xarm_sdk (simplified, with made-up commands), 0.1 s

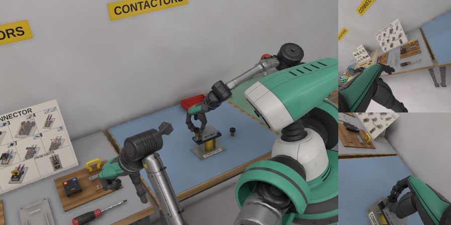R 521 -94 127, 2 0 -100, 100 3 2, 19, tips 15 29 124, 23 64 125, 6 63 124, -10 43 56, -22 42 51. L 391 445 300, 0 0 -100, -100 0 0, 96, tips 15 12 123, 23 -106 124, 6 -106 125, -10 -40 66, -21 -39 60. Base. Camera -110 856 896, 54 -67 -51, -81 -58 -9
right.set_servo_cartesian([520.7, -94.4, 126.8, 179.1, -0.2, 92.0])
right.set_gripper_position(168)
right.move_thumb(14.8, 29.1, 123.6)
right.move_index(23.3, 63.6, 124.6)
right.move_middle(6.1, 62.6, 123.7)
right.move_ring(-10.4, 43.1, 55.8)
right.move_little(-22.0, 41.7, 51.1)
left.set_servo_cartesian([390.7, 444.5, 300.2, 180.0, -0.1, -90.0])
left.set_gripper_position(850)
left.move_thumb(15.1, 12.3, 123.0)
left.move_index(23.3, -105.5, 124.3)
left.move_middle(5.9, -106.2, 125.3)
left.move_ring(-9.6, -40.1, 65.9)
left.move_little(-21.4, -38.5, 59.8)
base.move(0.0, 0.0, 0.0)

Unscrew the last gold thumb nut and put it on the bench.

right.set_servo_cartesian([529.4, -95.0, 146.6, 179.0, -0.2, 91.9])
right.set_gripper_position(33)
right.move_thumb(16.4, 39.6, 120.6)
right.move_index(22.2, 56.4, 122.4)
right.move_middle(6.0, 58.5, 122.3)
right.move_ring(-10.6, 43.3, 55.4)
right.move_little(-21.4, 41.2, 51.4)
left.set_servo_cartesian([390.6, 444.5, 300.3, 180.0, 0.0, -90.0])
left.move_thumb(15.1, 12.0, 123.1)
left.move_index(23.1, -105.7, 124.2)
left.move_ring(-9.5, -40.3, 66.5)
left.move_little(-20.6, -38.8, 59.5)
base.move(0.2, 0.0, 0.0)
